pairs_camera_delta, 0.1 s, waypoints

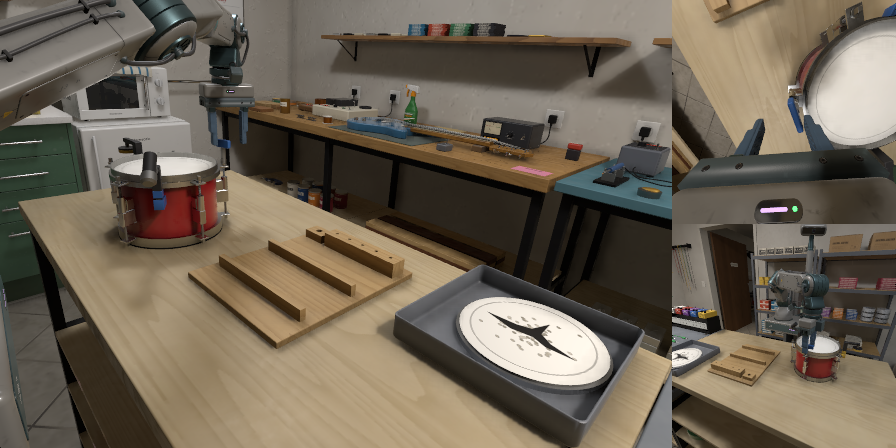R -246 -195 952, -5 93 37, -85 15 -50, 56. Base. Camera 381, 6 -93 -37

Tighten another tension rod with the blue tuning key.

position x=-8 y=+12 z=-21 rotation rx=+0.2 ry=-0.1 rz=-0.1 | base forward=+0 left=+0 turn_left=+0.0
